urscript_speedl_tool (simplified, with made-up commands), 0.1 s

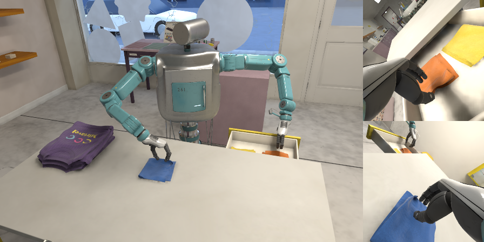R -126 762 1028, 11 99 -2, 97 -11 -22, 29, tips 15 26 124, 21 69 126, 4 69 125. L 521 846 1237, 0 100 0, 33 0 94, 40, tips 15 -19 124, 21 -74 126, 4 -74 126. Base. Camera 1618, -2 48 88, 100 4 0

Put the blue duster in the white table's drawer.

right: speedl(in_tool([-0.017, 0.006, 0.009, -0.04, 0.01, -0.05]), a=5)
right: rq_move(205)
right: set_thumb([0.000, -0.015, 0.000])
right: set_index([0.000, -0.014, 0.000])
right: set_middle([0.000, -0.033, 0.000])
left: speedl(in_tool([0.000, 0.000, 0.000, 0.00, 0.00, 0.00]), a=5)
left: rq_move(148)
left: set_thumb([0.000, 0.000, 0.000])
left: set_index([0.000, 0.000, 0.000])
left: set_middle([0.000, 0.000, 0.000])
set_base([0.000, 0.000, 0.00])
